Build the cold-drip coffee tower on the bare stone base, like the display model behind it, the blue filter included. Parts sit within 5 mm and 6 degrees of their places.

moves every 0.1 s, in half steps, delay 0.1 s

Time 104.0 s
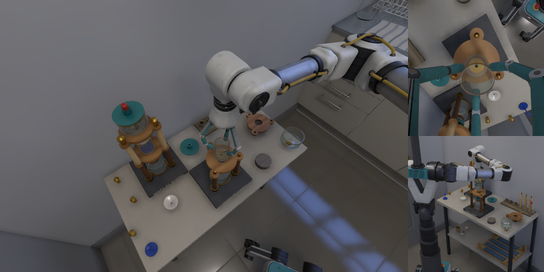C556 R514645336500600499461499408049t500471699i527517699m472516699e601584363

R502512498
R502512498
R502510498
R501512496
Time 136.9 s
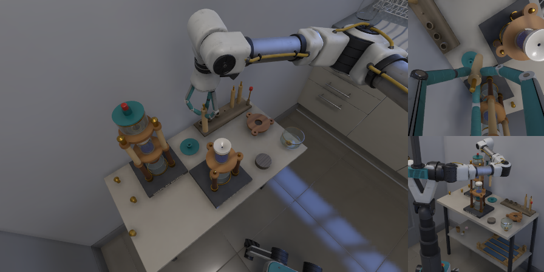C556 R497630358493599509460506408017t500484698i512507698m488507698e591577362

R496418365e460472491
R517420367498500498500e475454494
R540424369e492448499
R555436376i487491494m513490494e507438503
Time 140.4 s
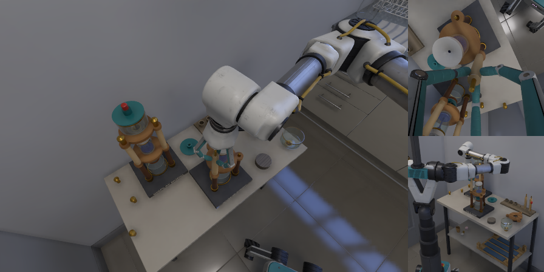C556 R507637320492599509460506408017t500484698i512507698m488507698e589575362

hold
Ri488491495m512490494
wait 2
Rt500507498i492495497m508494497
R502498498t500502500i498499500m502499500
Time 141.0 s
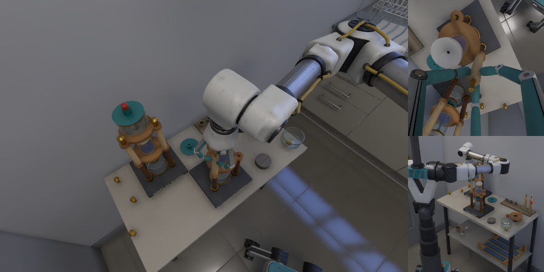C556 R507638320492599510460506408019t500482699i513507698m486507698e590575362

Rt500499500i501500500m500501500
Rt500499500i501501500m499501500
Rt500498500i502501500m499501500
R501494496t500498500i502501500m498501500
R501480496t500495500i506503500m495503500
R499464496i506504501m494503501
R499442496t500496501i505504501m495503501
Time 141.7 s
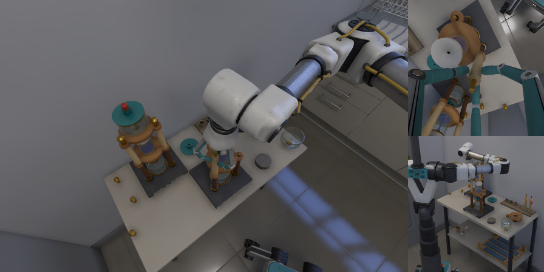C556 R507637320492599510460506408028t500478698i517509698m483510698e589574362

R501424496i503502501m497502501
R502418500
R503420508i500499500m501500500
R509448527i500500501m500500501
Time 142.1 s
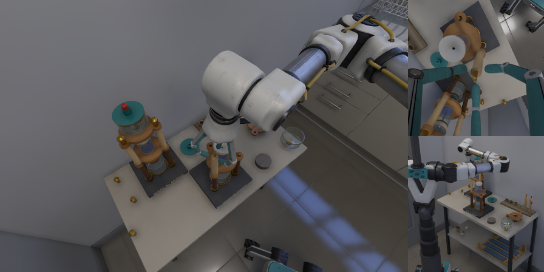C556 R507626320492599510460506408036t500475699i521512699m479512699e588570362

R513476552e543490511
R522506588i500501500e570502516
R526524615e586510517
R530532633m500500499e590512515
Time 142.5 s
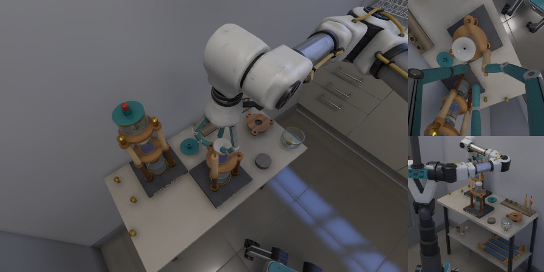C556 R509623329492599509460506408036t500475699i521512700m479512700e596569364

R533538638e594512512
R533540642
R533542642
R533542642
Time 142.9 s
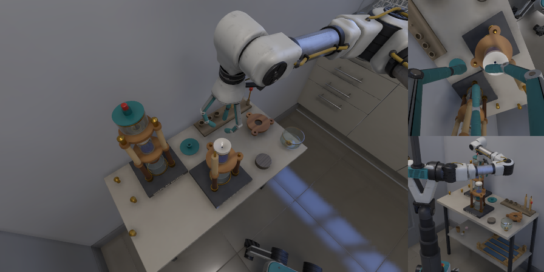C556 R514629351492599509460505408036t500475699i521512699m479512699e609571365

R531542643
R533544640
R533544640
R533546640
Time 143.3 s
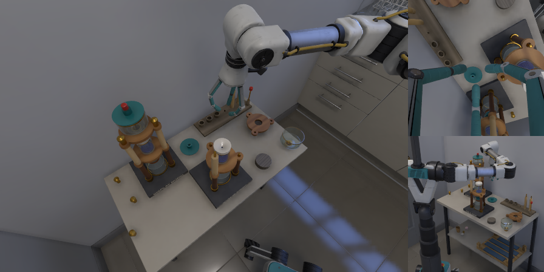C556 R519636374493599509460505408036t500475699i521512699m479512699e617573365

R531548641
R531550639
R533550638e496506501
R533552638
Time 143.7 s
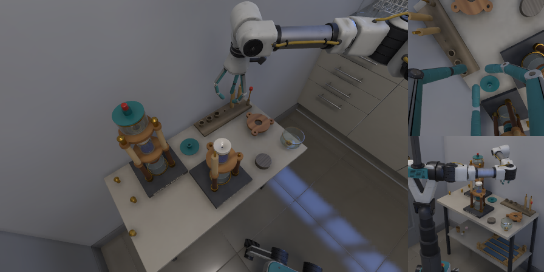C556 R524644396493599509460505408036t500475699i521512699m479512699e618574365

R533552638
R532552636
R532554634
R530552625
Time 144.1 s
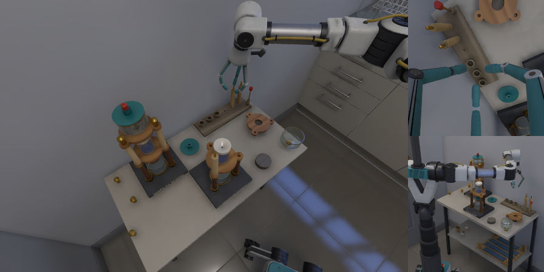C556 R529653418492599508460505408036t500475699i521512699m479512699e614576365

R526550611
R520546580
R513540549
R507526519504500499500
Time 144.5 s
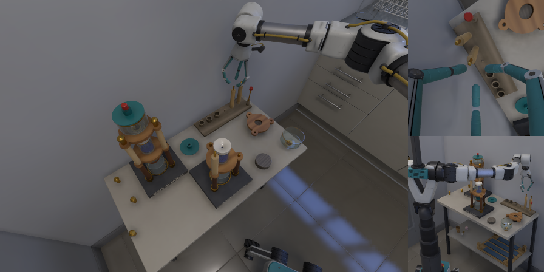C556 R533661435492599508460505408036t500475699i521512699m479512699e605580364

hold
hold
hold
hold
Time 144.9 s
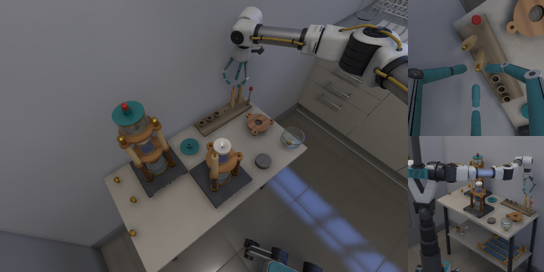C556 R533664437493599510461506408036t500475699i521512699m479512699e604580364

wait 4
R501506496
R499518496
R499538496
R497552496e472518493
